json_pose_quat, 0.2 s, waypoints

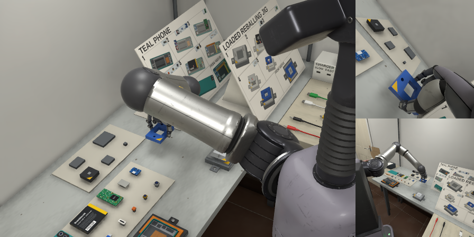R 156 -597 74, 0 -1 -100, 57 -82 1, 32, tips 12 9 104, 12 70 106, 6 38 53, -8 36 47. Base. Camera 454 375 900, -27 -74 -61, -92 38 -6
{"arm": {"position": [0.156, -0.597, 0.074], "rotation": [0.003, 0.955, 0.296, 0.002], "gripper": 0.032, "thumb": [0.012, 0.009, 0.104], "index": [0.012, 0.070, 0.106], "middle": [0.006, 0.038, 0.053], "ring": [-0.008, 0.036, 0.047]}, "base": [0.000, 0.000, 0.000]}

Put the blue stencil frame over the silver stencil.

{"arm": {"position": [0.070, -0.533, 0.074], "rotation": [0.001, 0.955, 0.296, 0.001], "gripper": 0.018, "thumb": [0.014, 0.026, 0.103], "index": [0.014, 0.052, 0.104], "middle": [0.006, 0.037, 0.054], "ring": [-0.008, 0.034, 0.048]}}
